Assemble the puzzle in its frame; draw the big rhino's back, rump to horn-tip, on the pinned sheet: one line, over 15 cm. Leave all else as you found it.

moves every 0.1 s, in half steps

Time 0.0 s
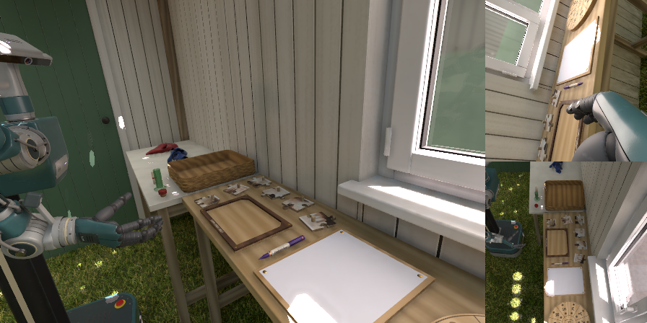C517 R433565383558490581577537448096t515488623i521606624m504606625r487607622l472604602e372488334

R499500502
B500498502
B501494508
B501488517
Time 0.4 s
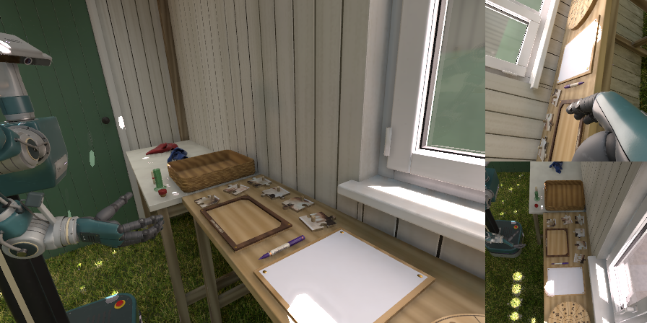C517 R434565384557490581578537449096t515488623i521606624m504606625r487607622l472604602e373488333

R500500500 B502482526
B503476534
B504470541
B505465548
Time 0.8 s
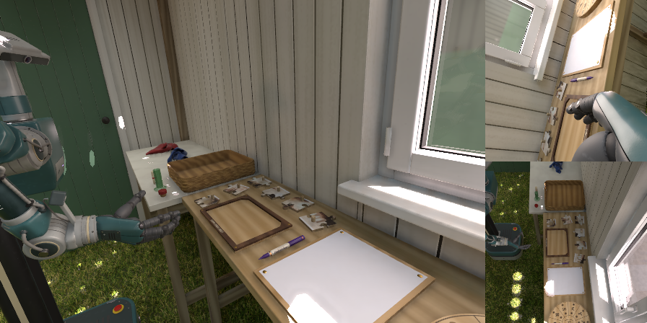C517 R444565387549490587583537457096t515488623i521606624m504606625r487607622l472604602e387488331

B505460555
B506457561
B507453565
B508451569
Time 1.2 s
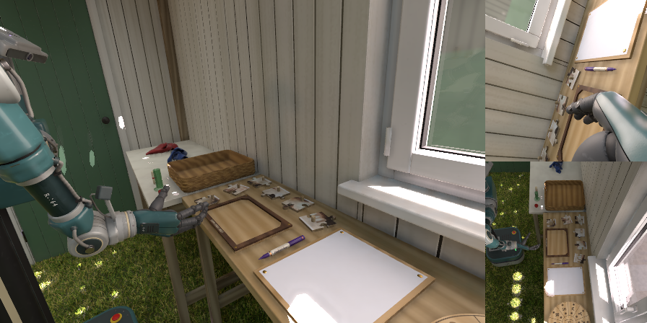C517 R460565394533490594589537472096t515488623i521606624m504606625r487607622l472604602e412488330

B508449572
B509448574
B509446575
B509446575
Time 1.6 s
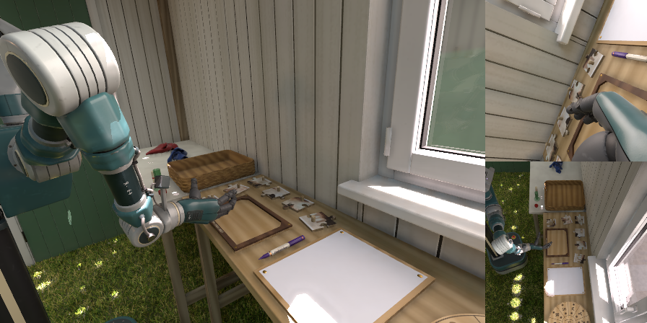C517 R478565408513490599593537492096t515488623i521606624m504606625r487607622l472604602e444488334

B508447574
B508450571
B507452568
B507455564
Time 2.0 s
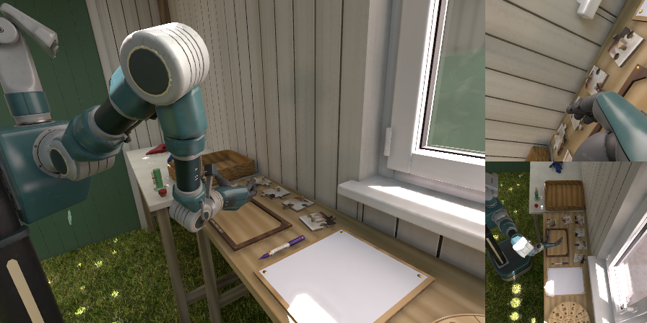C517 R491565424493490599592537510096t515488623i521606624m504606625r487607622l472604602e474488345

B506458559
B505462553
B504466546
B503472539
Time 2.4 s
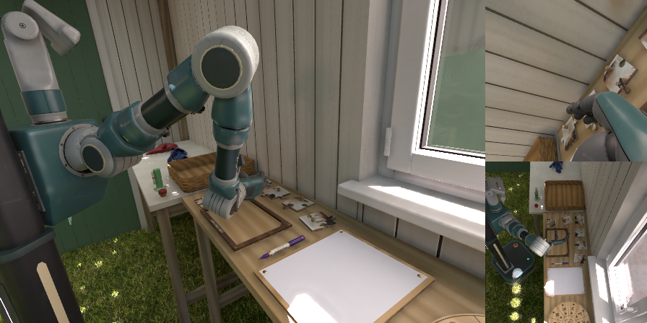C517 R499565436478490597590537524096t515488623i521606624m504606625r487607622l472604602e494488357

B503478532
B502484524
B501489515
hold
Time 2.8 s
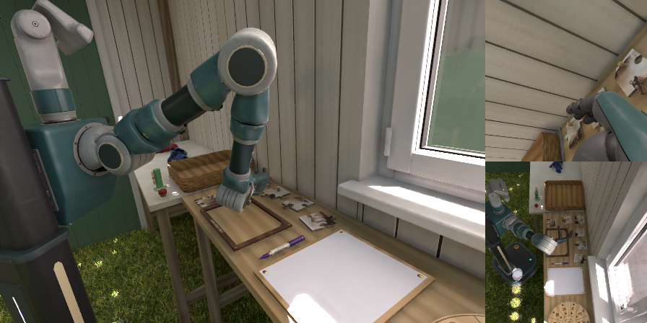C517 R502565443473490596588537529096t515488623i521606624m504606625r487607622l472604602e503488364

hold
hold
hold
hold
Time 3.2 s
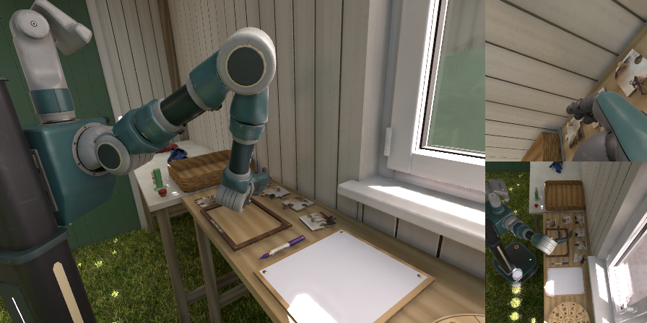C517 R502565442473490596588537529096t515488623i521606624m504606625r487607622l472604602e503488364

hold
R497494500
R497484500e500486500
R497472500e502474501
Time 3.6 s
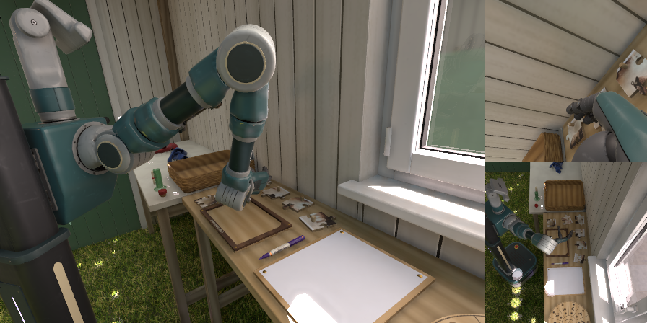C517 R502563442473490596588537529096t515488623i521606624m504606625r487607622l472604602e503487364

R498460499e503464500
R498454499e500454500
R498444499e496446499
R497442500e493444500
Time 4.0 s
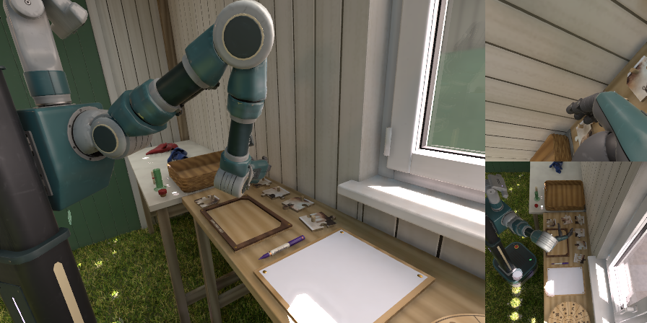C517 R502553442473490596588537529096t515488623i521606624m504606625r487607622l472604602e503478364

R497450500e498452499
R497454500e500456500
R498458499e503460500
R497456500e502458501
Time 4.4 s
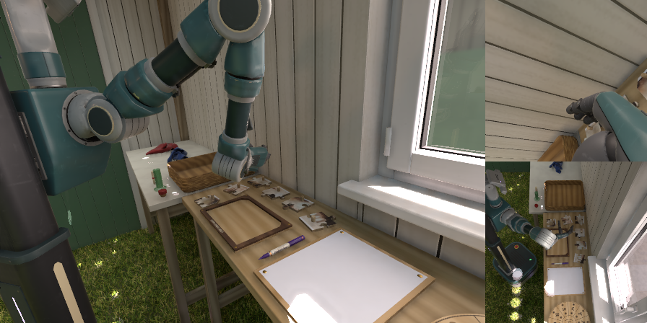C517 R502544442473491596588537529096t515488623i521606624m504606625r487607622l472604602e502468364

R496454499e500456500
R496456499e500458500
R498458499e501460498
R498458499e503460500
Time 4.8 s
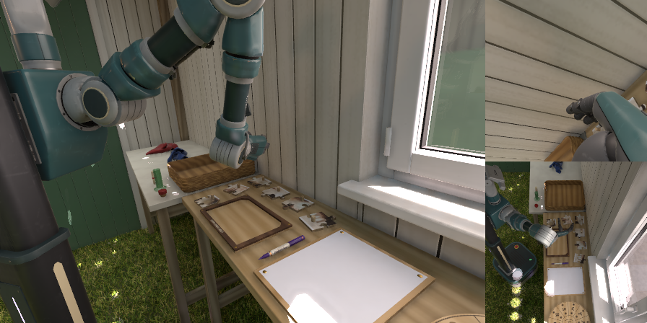C517 R502535442473490596588537529096t515488623i521606624m504606625r487607622l472604602e502459364

R497454500e502456501
R497454500e502456501
R497452500e500454500
R498454499e501456498
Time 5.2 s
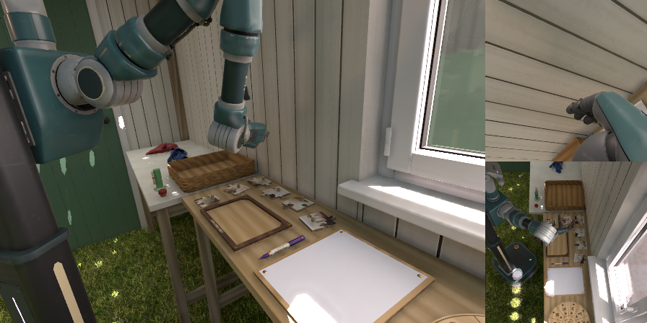C517 R502526442473490596588537529096t515488623i521606624m504606625r487607622l472604602e502450364

R497452500e500454500
R497456500e502458501
R497456500e500458500
R498458499e500460500
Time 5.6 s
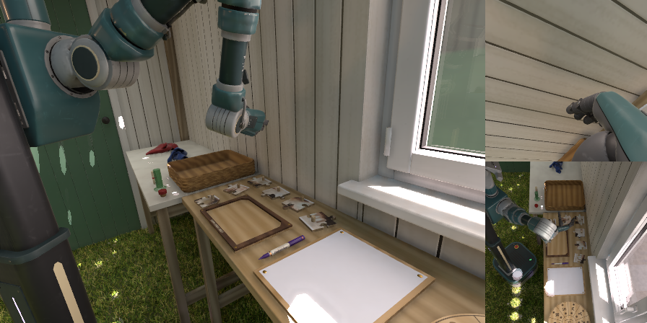C517 R502517442473490596588537529096t515488623i521606624m504606625r487607622l472604602e502441364

R498462499e503464500
R496472499e510474500
R496484499e509486501
Re503494500
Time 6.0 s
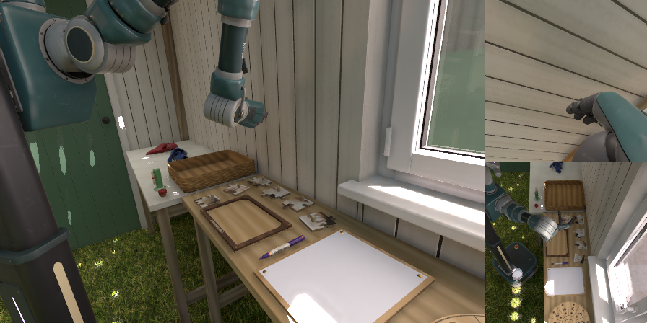C517 R502512442473490596588537529096t515488623i521606624m504606625r487607622l472604602e503435364

hold
hold
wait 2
Rm500499500
Ri498500500m500488501r500494501l500499500
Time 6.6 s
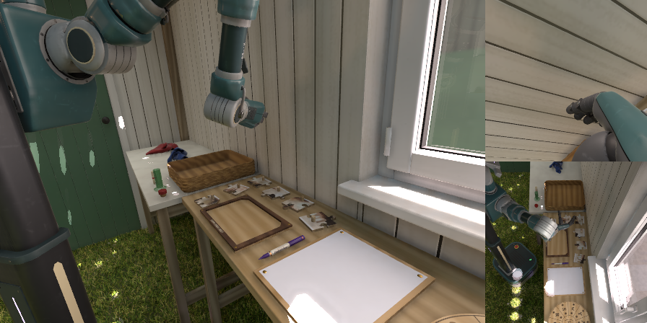C517 R502512442473490596588537529096t515488623i521606624m504606625r487607622l472604602e503435364

Ri496500500m500457488r500467498l502482507
Ri495500500m502442464r502438474l505451500
Rm502455454r502444453l507437475
Ri498500500m502480465r503468451l505456455
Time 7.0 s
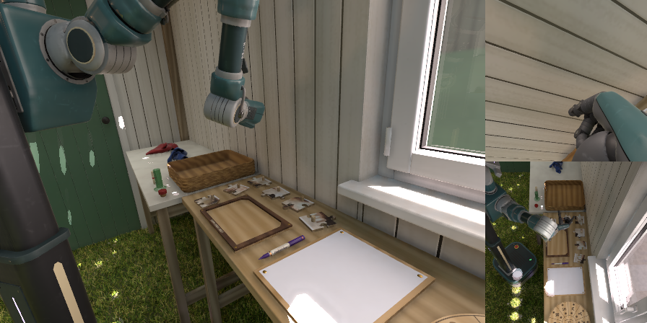C517 R502512442473490596588537529072t515488623i516604624m506546586r490542587l477545593e503435364

Rl503483458
Rm500498493r500499491l500499479
Rm500499495r501500498l501500496
R498502503500496497500t500505501i500495501r500501496l501501498
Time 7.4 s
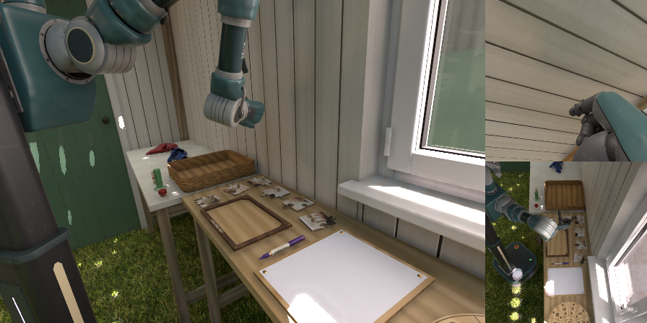C517 R502512442473491596588537529071t515488623i516605624m506543575r490539570l479538562e503435364

R494508508501486491500t500510501i500490501r500501496
R492516514500476483500t500512501i500489501
R491526520501464474500t500511500i499487496l500500499
R490530522501458467500t500511494i499487488
